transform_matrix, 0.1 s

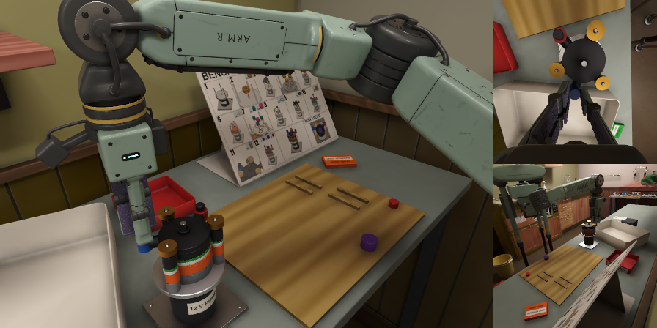R 581 358 959, 1 1 -100, -99 -13 -1, 18. Base. Camera 199 349 1237, 83 -31 -47, -36 -93 -2
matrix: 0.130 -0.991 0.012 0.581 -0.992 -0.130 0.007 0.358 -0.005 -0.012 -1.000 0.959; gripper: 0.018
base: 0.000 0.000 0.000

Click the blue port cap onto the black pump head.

matrix: 0.131 -0.991 0.000 0.581 -0.991 -0.131 -0.002 0.358 0.002 0.000 -1.000 0.944; gripper: 0.010
